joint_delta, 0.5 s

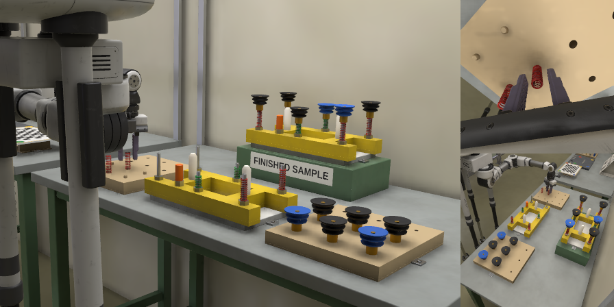R joints -95 94 86 96 86 94 112, 605 390 40, 0 0 -100, 92 -40 0, 32. Torso joints 617. Base. Camera -397 -976 407, 71 67 -21, 69 -72 2

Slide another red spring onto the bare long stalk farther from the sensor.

R500495506501506494500468 B500500500
